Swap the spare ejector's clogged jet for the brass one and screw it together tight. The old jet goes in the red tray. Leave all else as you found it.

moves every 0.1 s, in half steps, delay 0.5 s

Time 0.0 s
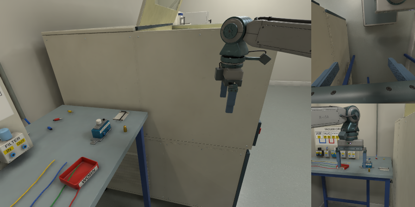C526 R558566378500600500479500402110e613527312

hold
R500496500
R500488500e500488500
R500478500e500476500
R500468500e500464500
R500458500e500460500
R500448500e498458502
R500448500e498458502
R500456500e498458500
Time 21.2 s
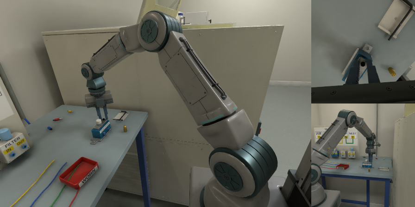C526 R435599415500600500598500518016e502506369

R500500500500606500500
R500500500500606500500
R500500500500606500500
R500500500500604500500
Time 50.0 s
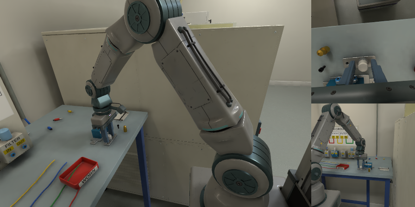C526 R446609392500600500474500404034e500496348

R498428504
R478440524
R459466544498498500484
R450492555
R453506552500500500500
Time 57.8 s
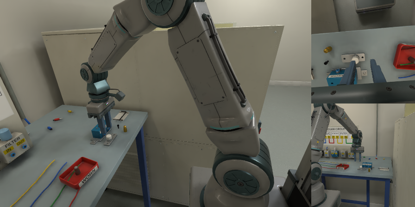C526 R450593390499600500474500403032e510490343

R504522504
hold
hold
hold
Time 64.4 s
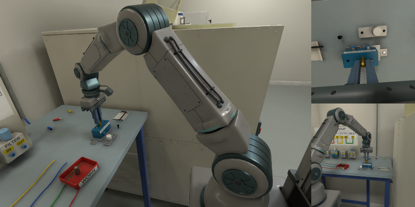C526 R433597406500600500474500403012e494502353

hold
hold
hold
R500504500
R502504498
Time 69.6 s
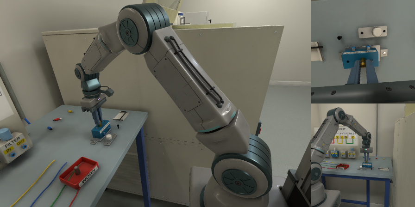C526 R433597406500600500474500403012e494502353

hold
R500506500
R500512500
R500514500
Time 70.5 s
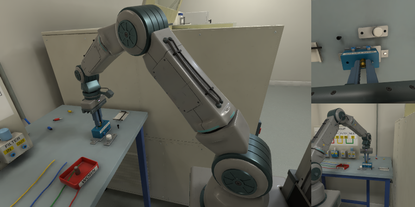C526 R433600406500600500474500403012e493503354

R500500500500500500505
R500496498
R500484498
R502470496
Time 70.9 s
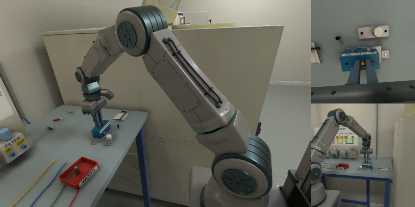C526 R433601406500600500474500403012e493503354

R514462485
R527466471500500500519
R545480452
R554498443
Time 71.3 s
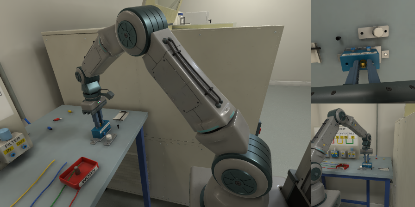C526 R433599406500600500474500403017e493503354

R545518450
R529532467
R514534483
R505524494
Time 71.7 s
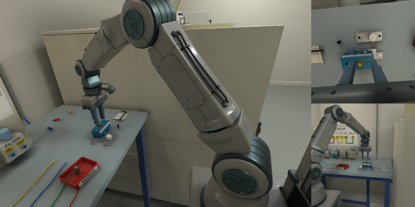C526 R438593400500600500474500403036e500496348

R502512500
hold
R500502500
hold
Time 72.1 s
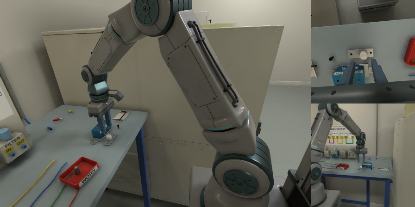C526 R445598392500600500474500403036e504493345

hold
hold
R500512500
R500526500
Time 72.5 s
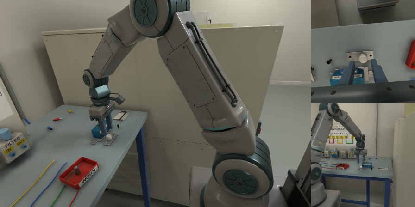C526 R446600392500600500474500403036e503493345

R500534500
R500532502
R500528502
R500520500
R500510500
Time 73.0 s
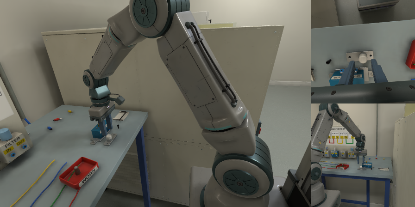C526 R446602392500600500474500403036e502494346

hold
hold
R500500500500500500464
hold
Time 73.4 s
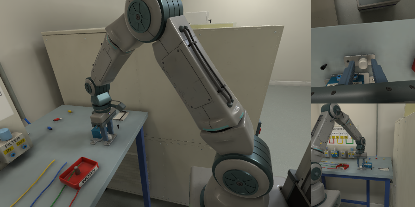C526 R446608392500600500474500403036e500496347

hold
hold
hold
hold
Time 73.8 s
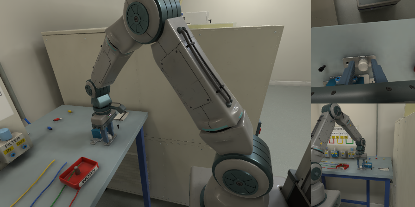C526 R446609392500600500474500403034e500496347

R500480498
R500458498
R500430500
R495416506
R477430526
R457456546
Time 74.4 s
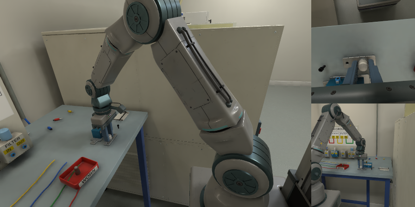C526 R445608392500600500474500403023e500496347

R446484557
R450498553
R466508537
R482512520
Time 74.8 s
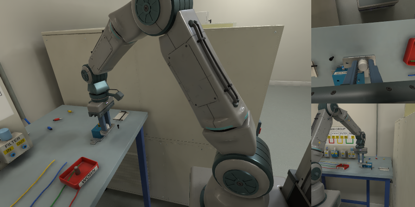C526 R444592394500600500474500403023e504493345

R493508507
R498502502
hold
hold
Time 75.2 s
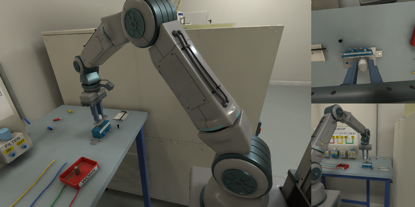C526 R434591405500600500474500403023e496500352

R500508500
R500516500
R500520502
R500516502
R502516500
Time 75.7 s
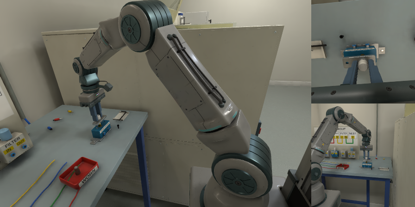C526 R433592406500600500474500403023e495501352

R502514498
R500508500
R500502500
R500500500
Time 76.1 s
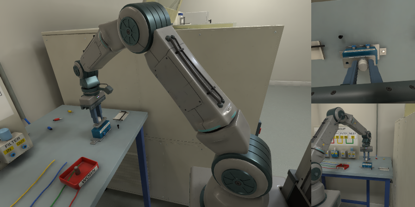C526 R433596406500600500474500403023e494502353

hold
R500500500500500500511
hold
hold
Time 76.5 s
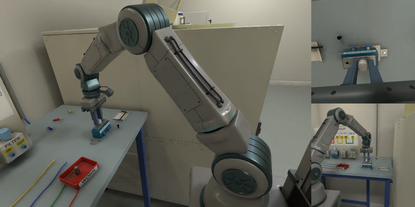C526 R433598406500600500474500403023e494502353

hold
R500496500
R500478500
R504460502
R521456510
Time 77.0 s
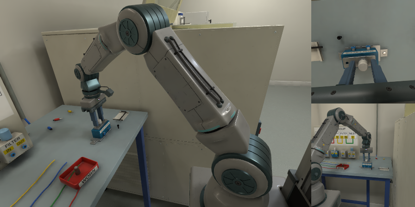C526 R433598406500600500474500403034e494502353

R540464522
R564486539
R580512546
R565544537
R536566522
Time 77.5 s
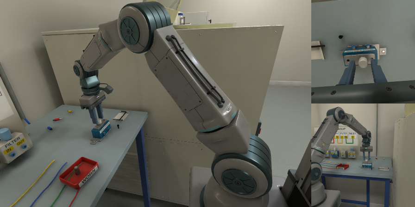C526 R433592406500600500474500403034e497500353

R513562509
R504542502
R502518500
hold
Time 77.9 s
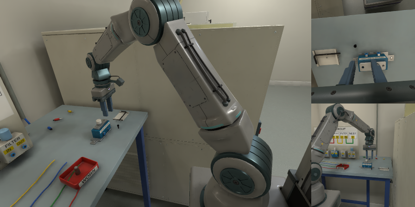C526 R448591415500600500474500403034e503498355

R500500500
hold
R500502500500500500484
R498514500
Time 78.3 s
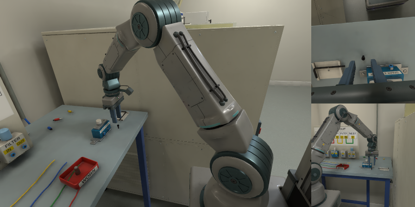C526 R451603416500600500474500403034e501500358

R498528500
R498532500
R500524500
R500512500
R500504500
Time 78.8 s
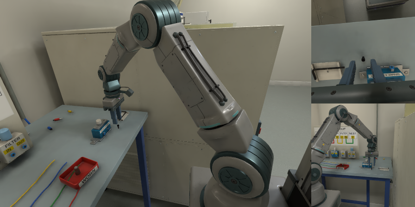C526 R451604417500600500474500403018e500501358

hold
R500500500500500500482
hold
hold
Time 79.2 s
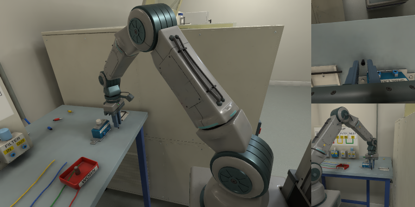C526 R450609416500600500474500403018e499502360

hold
hold
hold
R500482500500490500500
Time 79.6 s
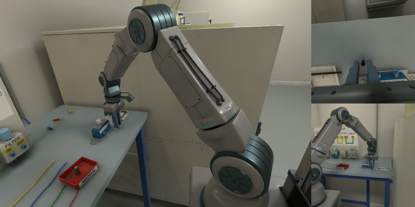C526 R450609417500600500474500403009e499502360

R500462500500474500500
R502446500500446500500
R500442500500420500500e525482494
R498448500500408500500
R492456499500404498500
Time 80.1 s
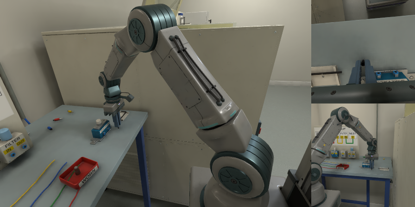C526 R450608417500600500477500403008e499502360

R486466499500404498500
R478474498500404500500
R468484497500404502500
R460492498500406500500
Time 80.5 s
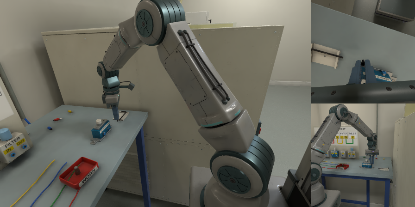C526 R450596416500600500529500404008e505498359

R454498497500412500500
R452502495500424500500
R464510496500450500500
R480516498500474500500
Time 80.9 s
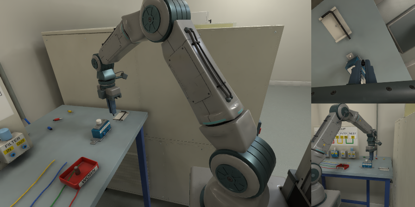C526 R446590416500600500585500448008e507498362

R492512499
hold
hold
R500508500
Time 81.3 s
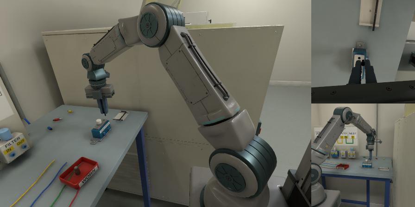C526 R436591415501600500600499499008e503503366

R500514500
R500516500
R500512500
R500510500
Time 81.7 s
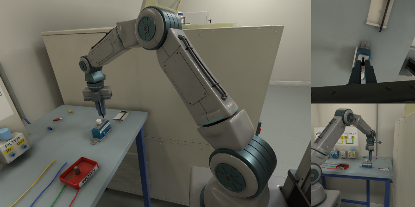C526 R435592415500600500600500504008e503504367

R500510500
hold
hold
hold
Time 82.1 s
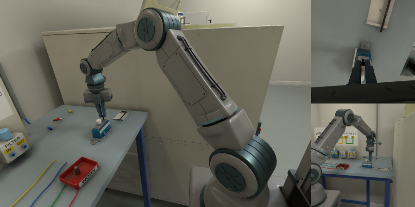C526 R435595415500600500600500503008e502505367

hold
R500504500
R500508500
R500510500
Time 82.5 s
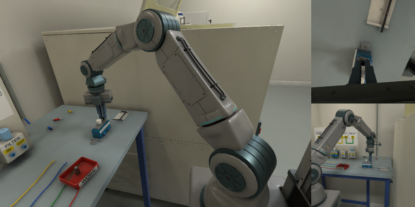C526 R435597415500600500600500503008e502505368

R500510500500506500500
R500506500500546500500
R500506500500588500500
R500506500500606500500
R500506500500610500500
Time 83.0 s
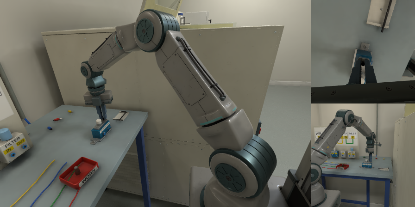C526 R435598415500600500600500503008e502505368

R500506500500612500500
R500506500500614500500
R502506500500612500500
R502506500500612500500
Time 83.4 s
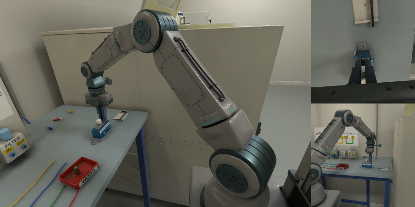C526 R435598415500600500588500453008e499505365

R502506500500612500500
R502506500498612500500
R500506500498612500500
R500506500498612498500
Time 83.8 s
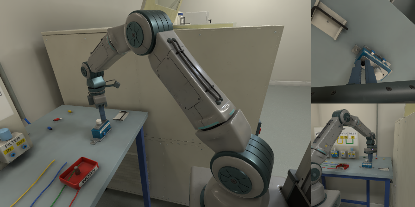C526 R435598415500600500524500403008e495505360

R500506498500612498500
R500506498500612500500
R500506498500614500500e475512473
R500506498500614500500
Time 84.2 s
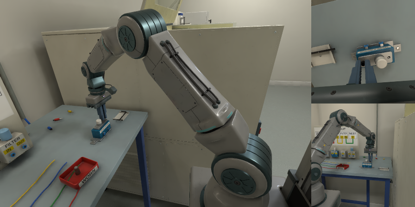C526 R435598415499600500445500416008e492505356

R500506498500612500500
R500506498498612500500
R500506500498612500500
R500504500500612500500
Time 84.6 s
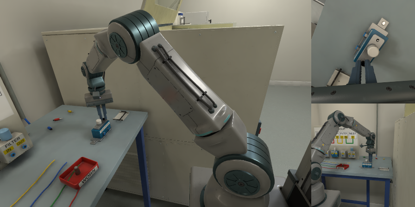C526 R435598416500600500401500485008e487507351

R500504500500612500500
R500504500500606500500
R500506500500576500500
R500506500500544500500
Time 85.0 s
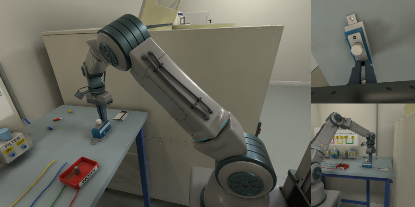C526 R435598415500600500422500563008e482510347

R498506500500520500500
hold
hold
R498502500
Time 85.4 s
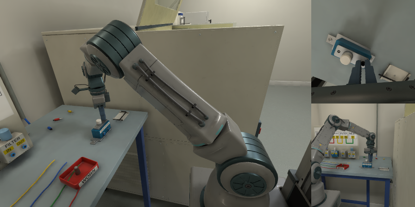C526 R435598415500600500482500598008e478513343

R500500500500500500510
R500500500500500500508
hold
hold
R498500500500494500500
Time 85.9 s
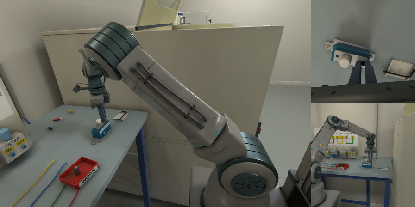C526 R435598415500600500491500600008e478513343

R500500500500456500500
R500500500500416500500e513490511
R502498500500398500500
R500500498500396500500
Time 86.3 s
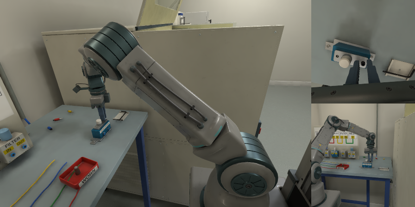C526 R435598415500600500491500600016e478513342

R500500500500396500500
R500498502500394500500
R500500500500394500500
R500500500500394500500
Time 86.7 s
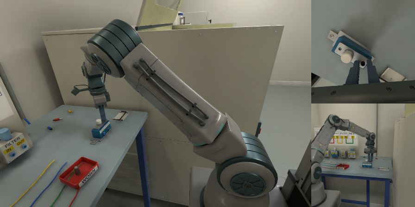C526 R435598415500600500443500582016e480511345

R500500500500394500500
R500500500500396500500
R500500500500396500500
R502500500500394500500
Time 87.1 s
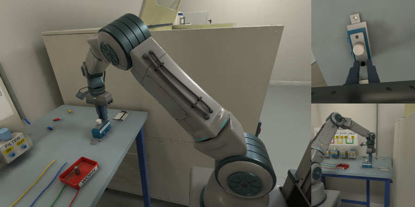C526 R435598415500600500402500518016e485508349

R500500500500394500500
R500500500500394500500
R500498500500394500500
R500498500500396500500
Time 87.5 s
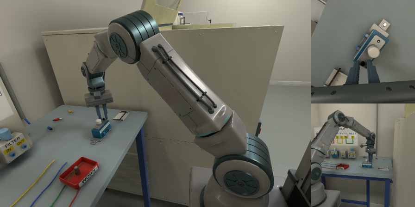C526 R435598415500600500418500443016e489506354

R500500500500396500500
R500502500500394500500
R500500500500394500500
R500500498500396500500
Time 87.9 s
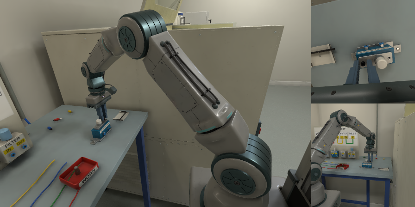C526 R435598415500600500484500401016e494505358

R500500498500396500500e511500513
R500500500500394500500
R500500500500394500500
R502500502500394500500
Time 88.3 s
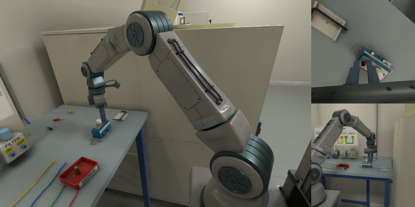C526 R435598415500600500558500419016e498505363

R500500500500394500500
R500500500500400500500
R500500500500428500500
R500500500500460500500
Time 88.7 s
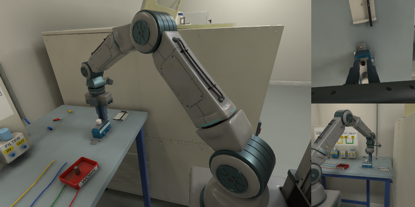C526 R435598415500600500599500484016e501505367

R500500500500482500500
R500500500
hold
R500500500500502500484
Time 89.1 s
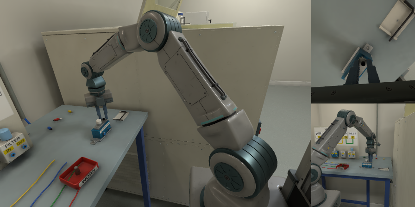C526 R435598415500600500586500551016e504506371

hold
hold
hold
R500500500500506500500
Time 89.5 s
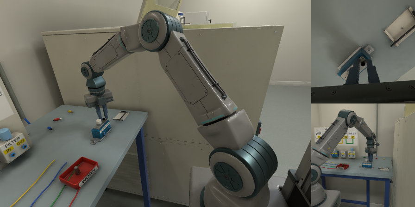C526 R435598415500600500582500558016e504506371

R500500500500544500500
R500500500500584500500
R500500500500602500500
R500500500502604500500
R500500500502604500500
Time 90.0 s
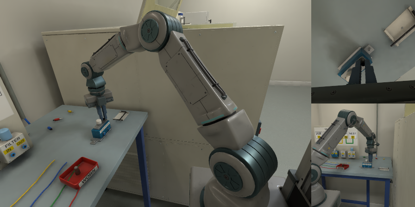C526 R435598415500600500582500557008e504506371

R500500500500606500500
R500500500500606500500
R500500500500606500500
R500500500500606500500
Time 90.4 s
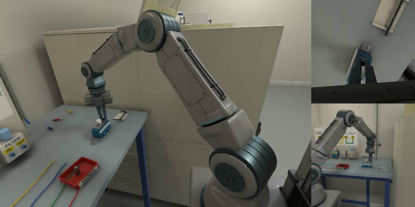C526 R435598415500600500600500500008e501505367

R500500500500604500500
R500500500500604500500
R500500500500606500500
R500500500500606500500
